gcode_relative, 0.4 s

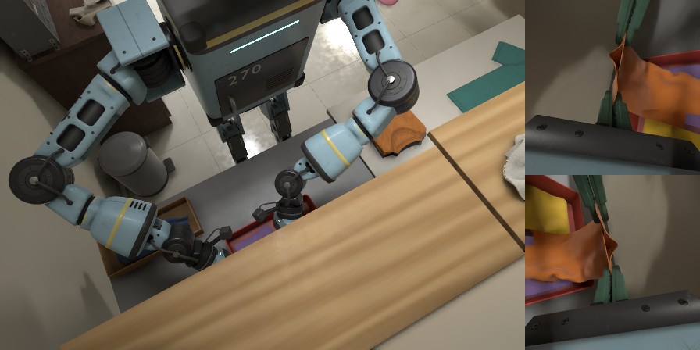R 522 -278 189, 69 50 -53, 61 0 79, 3. L 522 -173 188, 70 -46 -55, -61 1 -79, 3. Base. Camera 610 -234 1045, -35 13 -93, 47 88 -6

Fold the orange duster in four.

T1 G91 G1 X-25.0 Y0.3 Z32.0 A-0.2 B-4.2 C0.1 S3.3
T2 G91 G1 X-24.6 Y0.6 Z30.9 A0.1 B-4.3 C0.0 S3.3
